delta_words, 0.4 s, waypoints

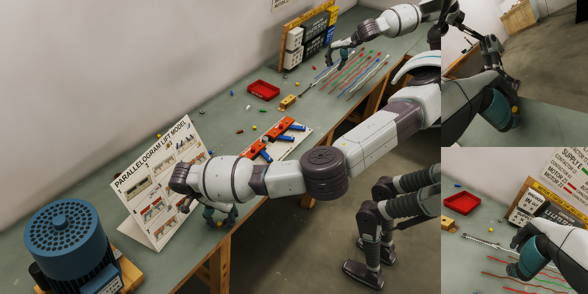R 604 931 1689, -1 100 -1, -62 0 79, 39, tips 21 28 153, 34 87 155, 9 88 154. L -3 1064 777, -1 100 0, -100 -1 -9, 30, tips 21 -32 154, 34 -83 155, 9 -83 154. Base. Camera 1085, 0 67 74, 100 0 0

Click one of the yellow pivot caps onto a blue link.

R left 1 tipaway 0 open 1t500500500i500500500m500500500 L down 4 tipaway 0 close 13t500493499i500507500m500506500 B500500500
